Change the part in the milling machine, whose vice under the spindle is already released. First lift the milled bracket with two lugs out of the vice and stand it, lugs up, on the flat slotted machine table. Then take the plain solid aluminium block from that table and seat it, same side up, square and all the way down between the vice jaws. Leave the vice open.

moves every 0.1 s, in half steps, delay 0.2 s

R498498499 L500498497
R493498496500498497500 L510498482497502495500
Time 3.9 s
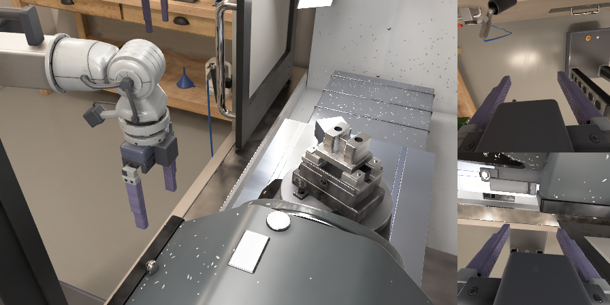C538 R470628376500600500460500408080e445565380 L447628561500600500460500408080e428565544

R483498496498494493500 L529496456493506486500
R473498495496490492500 L547494430491508477500
R468498494496486489500 L560490412489510473500
R470496496496486486500 L565486403486510473500
R471496497494486485500 L567484400486512473500
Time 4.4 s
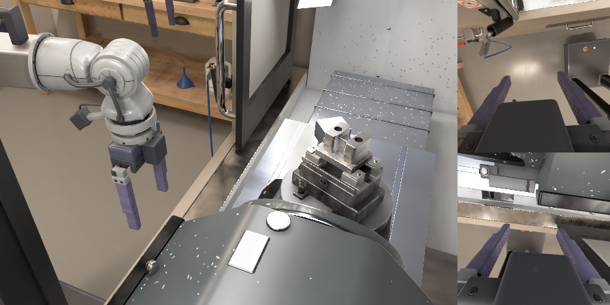C538 R466628376505600498465500407080e440565381 L454627551511599495456500410080e428565539

R477494499496486486500 L567482400485512474500
R482494500496486486500 L567478400486510476500
R486494501496486486500 L566478402485510477500
R486492504496486486500 L563476402487510479500
R489492507499486486500 L565476400487508481500
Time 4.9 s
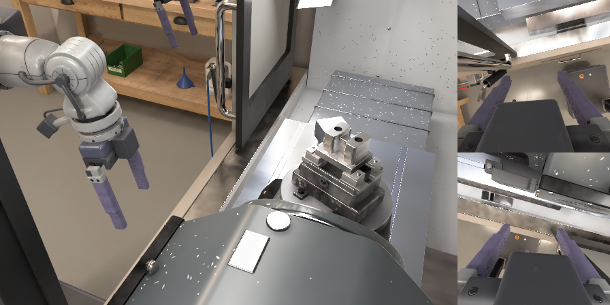C538 R460627376518598496477500403080e426565382 L472624525532593481447500415080e430565525

R492490506499486486500 L565474400487508481500
R496490507499484486500 L565474400487508481500
R498488509499484486500 L562474403487508484500
R500488510500486484500 L564476405489508485500
R501488514500486484500 L564476405489508485500
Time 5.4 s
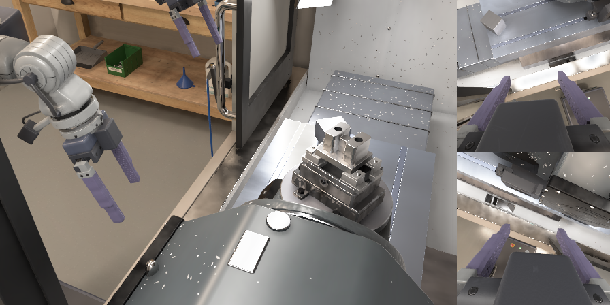C538 R458625378531595497491500400080e415565384 L488618499544584468441500419080e437565511

R503486515499486486500 L562476403490508487500
R504486517500486484500 L562476403490508487500
R506484518502486486500 L562476403489506488500
R506484518502486486500 L561476405491506490500
R507482519502486486500 L562476403491506490500
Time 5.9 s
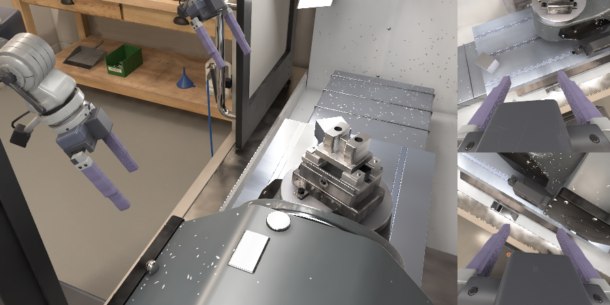C538 R459622382544590502504500400080e408565385 L505613474551575458435500424080e448565497

R509484520502486486500 L561478405492506491500
R511482522502484486500 L559480404492506491500
R509482523503484484500 L559480404492506491500
R511480525504486485500 L561480405492506491500
R510480526504486485500 L561480405492506494500
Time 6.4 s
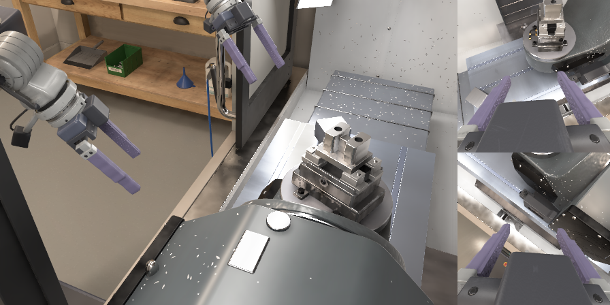C538 R462618388554584509517500401080e403565386 L521608449554568450432500427080e461565482

R510478526504486485500 L561482405492504494500
R510478526504486485500 L561482405494504495500
R511476527504486485500 L559482406495504493500
R510476529504486485500 L559484406495504493500
R510476529506486487500 L558484405495504496500
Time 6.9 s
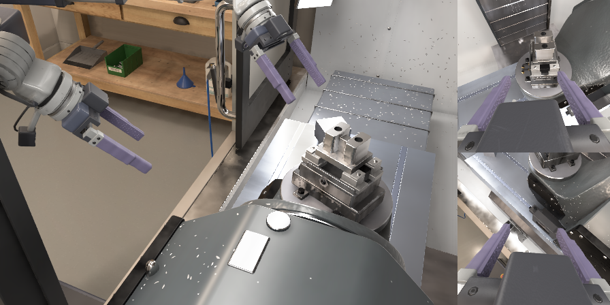C538 R464613395563575519529500404080e401565387 L538604424555561443428500430080e477565464

R508476528506484487500 L558486405495504496500
R508476528506486487500 L552488418495504496500
R507478526505488488500 L541490435
R503482518505492491500 L523492462497502497500
L508494484
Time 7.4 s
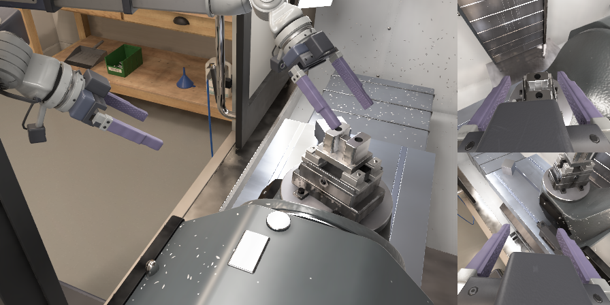C538 R467607402568567531541500409080e400565387 L553601400555557439426500433080e493565446

R499496502501498498500
R499498502
hold
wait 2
R497498500 L497498500
hold
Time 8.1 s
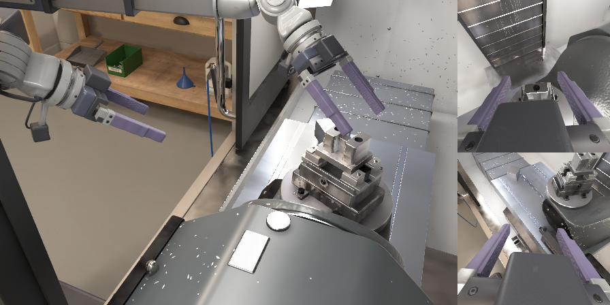C538 R467605404569564534544500410080e400565387 L555600397555556438426500433080e496565442

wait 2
R498504499 L499504502
R497518500e500520500 L499516502e500520500
R497534500e502534501 L498534499e500534500
R500548500e503544503 L498548499e503544497
R500554500e504546501 L498554499e503546497
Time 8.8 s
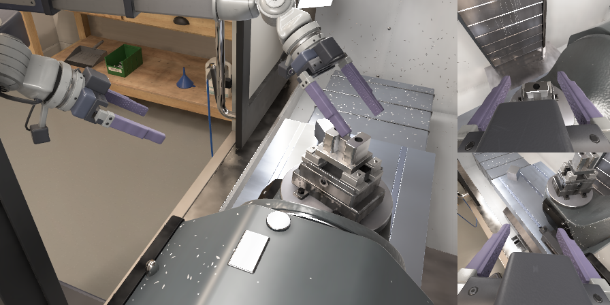C538 R467607404569564534544500410080e400567387 L555602397555556438426500433080e496567442

R500552500e504546501 L500550500e501546498
R498540499e497546500 L500540500e499546502
R498524499e496530499 L499524502e497530503
hold
hold
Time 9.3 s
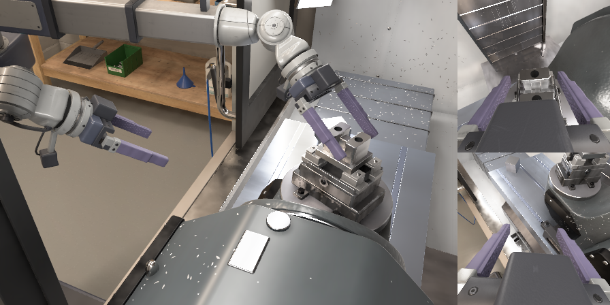C538 R467620404568564534544500410080e400579387 L555614397555556438426500433080e496579442

L498496499
hold
hold
L497498497500500500484
L494498495500500500460
L494498495500500500460
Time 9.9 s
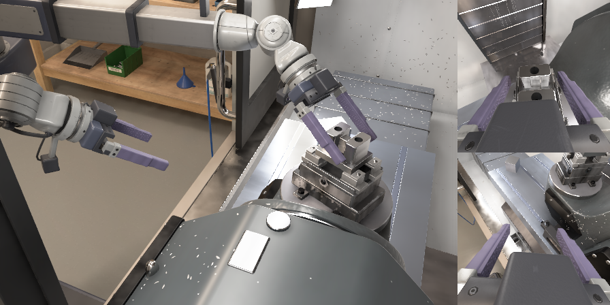C538 R467621404569564534544500410080e400580387 L555616397555556438426500433080e496580442

L497498497500500500460
L500498500500500500460
L500498500500500500460
L499498502501500498460
L497498500500500500490
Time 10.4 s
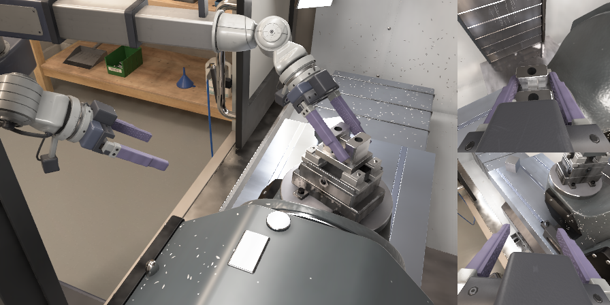C538 R467621404569564534544500410080e400580387 L554616396555556438426500433049e495580441

L497498500500500500490
L498498499500500500490
hold
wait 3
R499494502 L499494502
R499482502e499484502 L499482502e500484500
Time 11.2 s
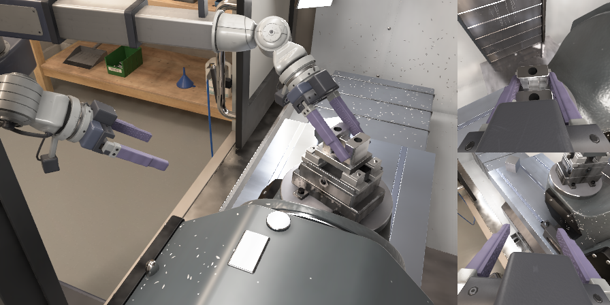C538 R467621404569564534544500410080e400580387 L554616396555556438426500433048e495580441

R497472500e500472500 L499470502e500472500
R497470500e500472500 L497468500e500472500
R497480500e500484500 L497478500e500484500
R498492499
hold
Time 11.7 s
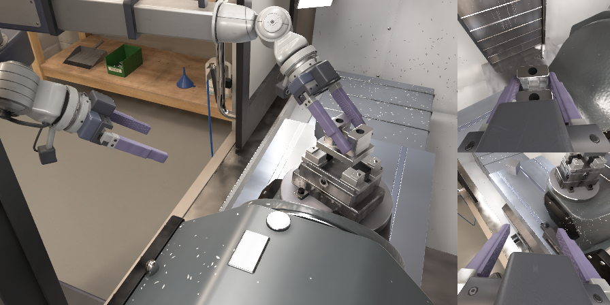C538 R467616404569564534544500410080e400576387 L554611396555556438426500433048e495576441

hold
hold
L499496533500490500500
L499496567500478500500
L500496597500468500500
L500496609500464500500
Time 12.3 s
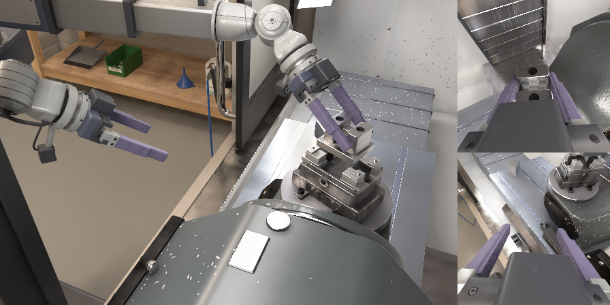C538 R467616404569564534544500410080e400575387 L554611398557556440427500431048e494575442

L503498619500462500500
L500498619500460500500
L500498619501460498500
L500496619501460498500
L500498619500460500500
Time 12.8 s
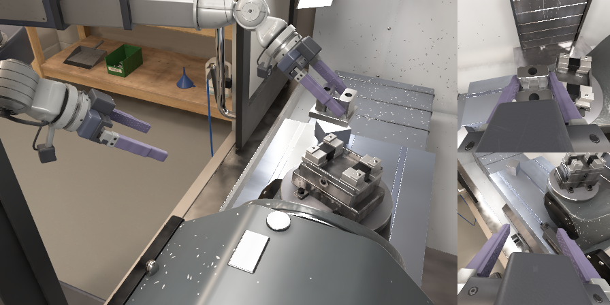C538 R467616404569564534544500410080e400575387 L555610427573556461453499412048e485575456

L499498617500462500500
L499498595500468500500
L499498570500476500500
L499496536
L498496512
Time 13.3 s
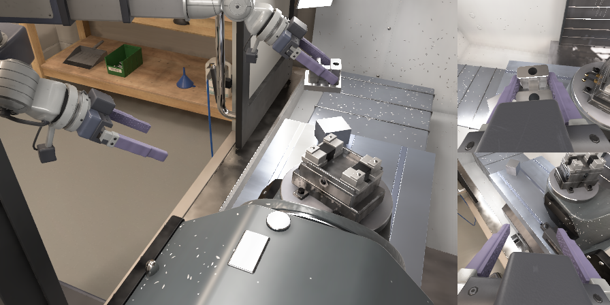C538 R467616404569564534544500410080e400575387 L555610457582556487485499401048e479575467

hold
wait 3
L498498496502498501500
hold
L497496497500500500500
hold
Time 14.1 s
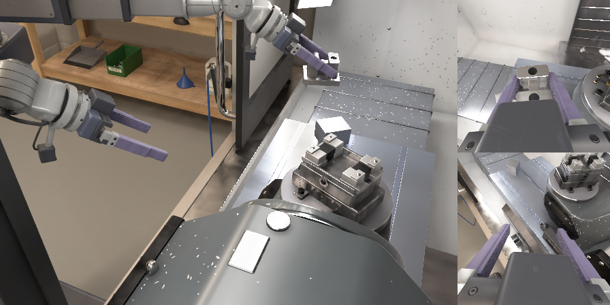C538 R467616404569564534544500410080e400575387 L556611462583556492490500400048e479575469

hold
hold
R498500499 L498500499
R498506499e500510500 L498506499e500510500
R497516500e499520502 L498514499e498520499
R497528500e499530502 L497524500e497530500
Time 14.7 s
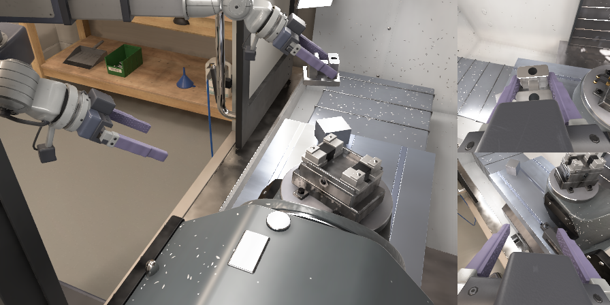C538 R467616404569564534544500410080e400575387 L556611461582556492490500400048e479575468

R498534499e500536500 L497534500e498536499
R498544499e502542501 L497542500e500542500
R498550499e504544501 L498550499e503544500
R498556499e506546502 L498554499e504546498
R500556500e506546502 L498554499e504546498
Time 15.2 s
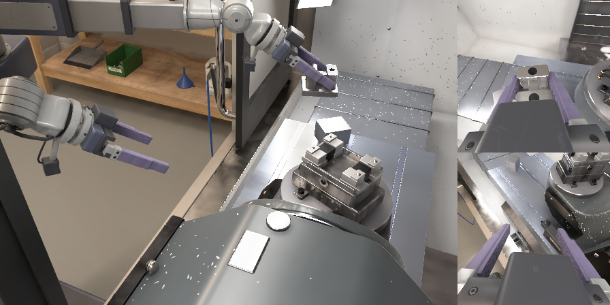C538 R467624404569564534544500410080e400583387 L556618461582556492490500400048e479583468

R499550502e502546501 L497550500e501546498
R497550500e502546501 L496550499e500546500
R497550497e500544500 L496548499e500544500
R498550499e500546500 L498548499e500546500
R498550499e500546500 L498548499e500546500
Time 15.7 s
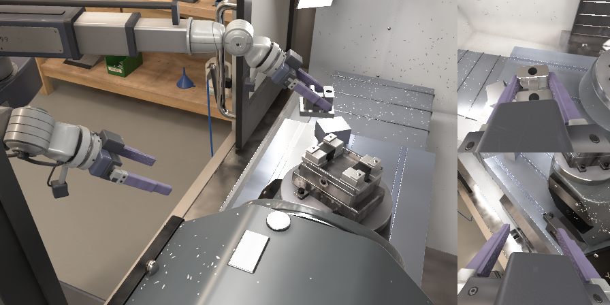C538 R467637404568566534544500410080e400596387 L556632461582557492490500400048e479596468

R498548499e500546500 L498548499e500546500
R498550499e500546500 L497548500e500546500
R497550500e502546501 L497546500e500546500
R497550500e502546501 L497546500e500546500
R498552499e502546501 L498550499e501546498
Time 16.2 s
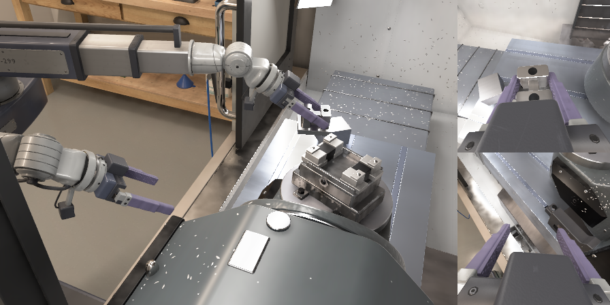C538 R467649404568566534544500410080e400608387 L556644461582557492490500400048e479608468

R498550499e502546501 L498550499e501546498
R500550500e502546501 L498550499e501546498
R498548499e500546500 L497546500e500546500
R498550499e502546501 L497548500e500546500
R498548499e500546500 L497546500e500546500
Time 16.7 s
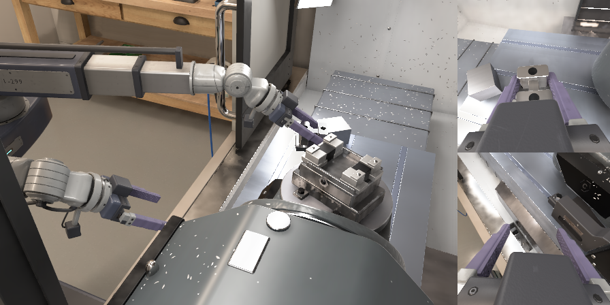C538 R467662404568566534544500410080e400621387 L556657461582557492490500400048e480621468

R497550500e502546501 L498548499e501546498
R497548500e500544500 L498546499e500544500
R498546499e500546500 L498544499e498546499
R500540500e498546499 L497538500e496546499
R498532499e496538499 L497530500e496538499
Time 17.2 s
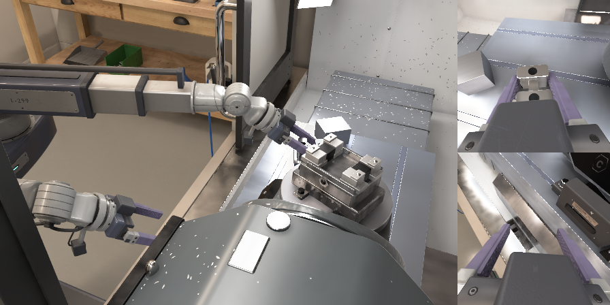C538 R467674404568565534544500410080e400633387 L556669461582557492490500400048e479633468

R498520499e497524500 L497518500e500524500
R498508499e500510500 L498506499e501510498
hold
hold
L498500499500500500532
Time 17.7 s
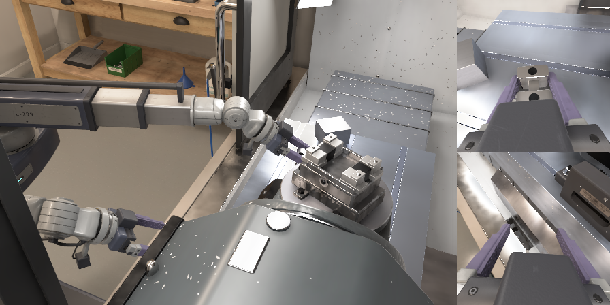C538 R467682404569564534544500410080e400641387 L556676461583556492490500400048e479641468

hold
hold
hold
hold
L500498500500500500500
hold
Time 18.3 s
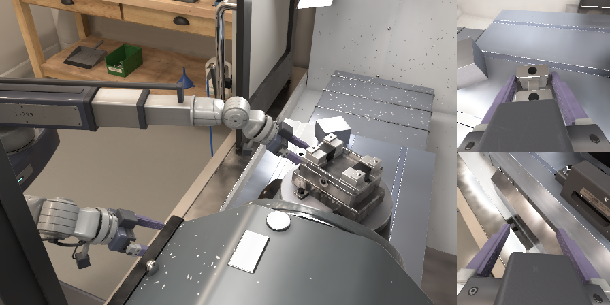C538 R467682404569564534544500410080e400641387 L555677461583556492490500400062e479641468

hold
L498498499
L500488500499500494500
L502470501499500486500
L505452512499496476500
L510438526497492469500
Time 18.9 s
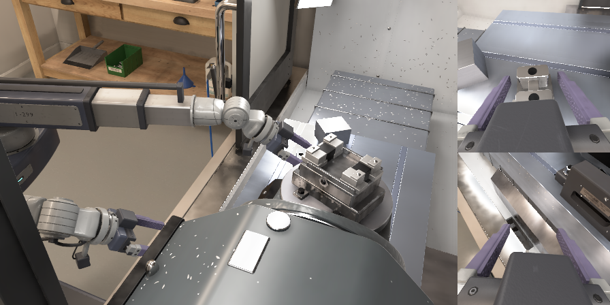C538 R467682404569564534544500410080e400641387 L556676461583555492490500400080e478641468

L519444552499484473500
L528460583500476482500
L533480598500470490500
L532496605500468497500
L527504595500472503500
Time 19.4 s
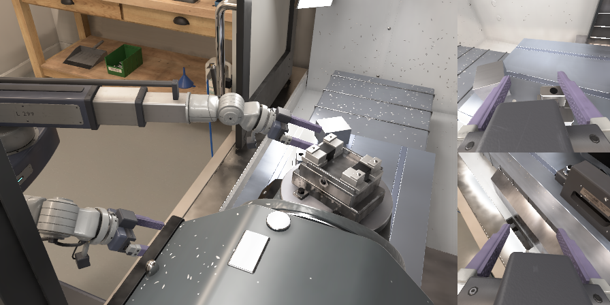C538 R467682404569564534544500410080e400641387 L560664472593536501501500400080e476641473

L520506573499478504500
L511504543500486503500
L504500517
L499498504500498500500
hold
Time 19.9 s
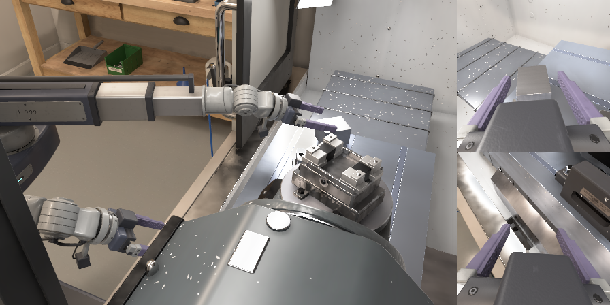C538 R467682404569564534544500410080e400641387 L566665493591537521522500403080e485641480

hold
L516518500498500509500
L530538501496500520500
L539548506495500525500
L536548507494500526500
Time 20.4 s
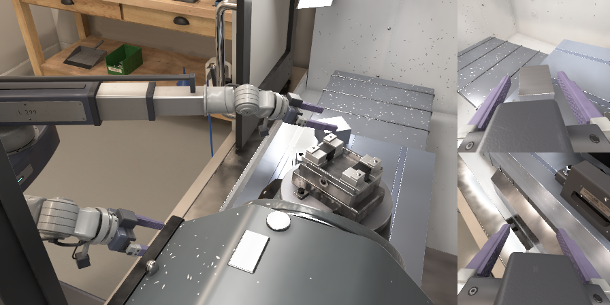C538 R467682404569564534544500410080e400641387 L567666494589539521523500403080e486641480

L529538506493500520500
L519524503496500515500
L507510501
L501502498
hold
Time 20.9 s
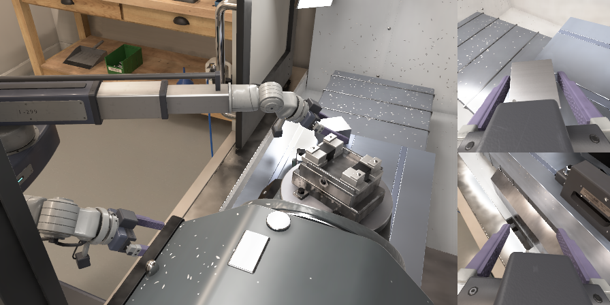C538 R467682404569564534544500410080e400641387 L576677496580556519524500403080e501641483

L498498499500500500460
L498498499500500500460
L498498499500500500460
L498498499500500500460
L498498499500500500460
L498498499500500500490
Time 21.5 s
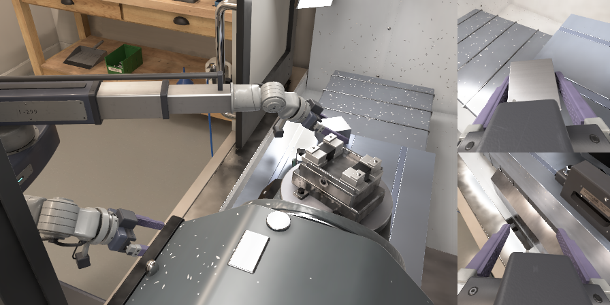C538 R467682404569564534544500410080e400641387 L576678496580557519523500403067e501641483

L498498499500500500490
L498498499500500500490
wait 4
R498496499 L498494499
R498490499 L498488499
R498480499e500482500 L498478499e500482500
R497470500e500472500 L498468499e500472500
R497460500e500464500 L498458499e500464500
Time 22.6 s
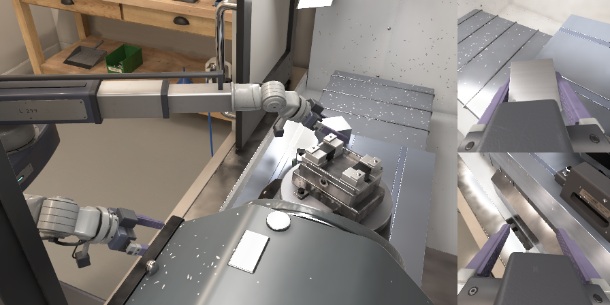C538 R467681404569564534544500410080e400641387 L576677496579558519523500403064e501641483

R498452499e500458500 L496448499e496458499
R498444499e497454500 L496440499e493454499
R498438499e494454498 L496432499e491454498
R496440499e496454499 L497436497e494454498
R498446499e497454500 L497442497e497454497
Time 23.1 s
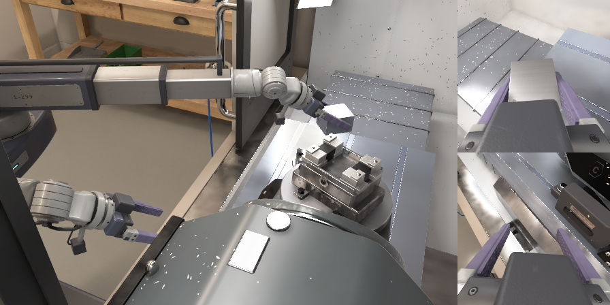C538 R467670404569563534544500410080e399631387 L576666496580557519524500403064e501631483

R498446499e500454500 L498444499e498454499
R498446499e500454500 L497444500e498454499
R496446499e497454500 L496444499e497454500
R497448500e500456500 L496444499e497456500
R498448499e500456500 L496444499e498456499
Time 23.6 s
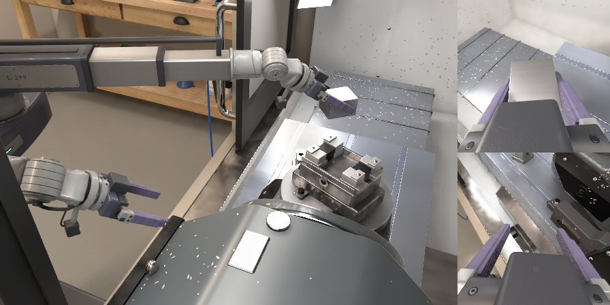C538 R467657404570563535544500410080e399618387 L576653496581556519524500403064e501618483

R498446499e500454500 L497444500e498454499
R497446497e498454499 L498444499e498454499
R496444499e497456500 L497442497e498456499
R497446500e497456500 L497442497e497456497
R498446499e500454500 L496444499e498454499
